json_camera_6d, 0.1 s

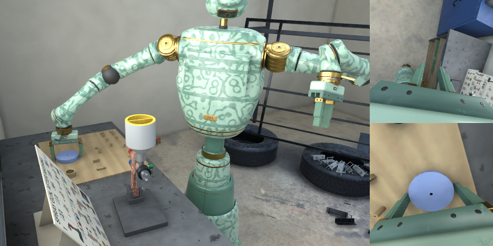R -557 155 1377, -4 93 38, -96 7 -29, 110. L 414 1 882, -15 99 6, -83 -9 -56, 34. Base. Camera 708, 4 -93 -37
{"right": {"position": [-0.557, 0.155, 1.377], "rotation": [0.293, 0.372, -0.881, -0.955, 0.073, -0.287], "gripper": 0.110}, "left": {"position": [0.414, 0.001, 0.882], "rotation": [0.544, 0.128, -0.829, -0.826, -0.092, -0.556], "gripper": 0.034}, "base": [0.000, 0.000, 0.000]}

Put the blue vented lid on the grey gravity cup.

{"right": {"position": [-0.557, 0.156, 1.377], "rotation": [0.292, 0.372, -0.881, -0.955, 0.072, -0.287], "gripper": 0.068}, "left": {"position": [0.414, 0.001, 0.882], "rotation": [0.544, 0.129, -0.829, -0.826, -0.092, -0.556], "gripper": 0.034}, "base": [0.000, 0.000, 0.000]}
